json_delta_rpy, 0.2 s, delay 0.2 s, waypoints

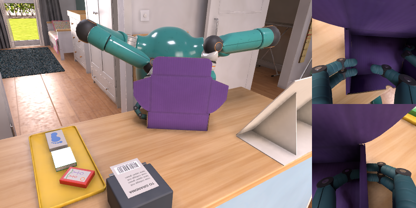R 570 -97 821, 67 -2 -74, -3 -100 0, 5, tips 0 -11 126, 12 11 128, -12 11 128. L 529 93 876, 12 -18 -98, -5 -98 17, 26, tips 0 22 129, 12 -22 130, -12 -21 131. Base. Camera 1375 -77 1269, -91 1 -42, -1 100 3

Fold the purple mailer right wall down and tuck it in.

{"right": {"position": {"x": 1.7, "y": 0.9, "z": -19.5}, "rotation": {"roll": 0.0, "pitch": 0.7, "yaw": 0.2}, "grip": 0.00, "thumb": {"thumb_x": 0.0, "thumb_y": 1.6, "thumb_z": 0.1}, "index": {"index_x": 0.0, "index_y": -4.4, "index_z": -0.9}, "middle": {"middle_x": 0.0, "middle_y": -3.4, "middle_z": -0.7}}, "left": {"position": {"x": 0.3, "y": 1.5, "z": -18.5}, "rotation": {"roll": -0.9, "pitch": 0.3, "yaw": 0.2}, "grip": 0.25, "thumb": {"thumb_x": 0.0, "thumb_y": -0.1, "thumb_z": 0.0}, "index": {"index_x": 0.0, "index_y": 0.3, "index_z": -0.1}, "middle": {"middle_x": 0.0, "middle_y": -14.5, "middle_z": 8.7}}, "base": {"forward": 0.1, "left": 0.0, "turn_left": 0.0}}
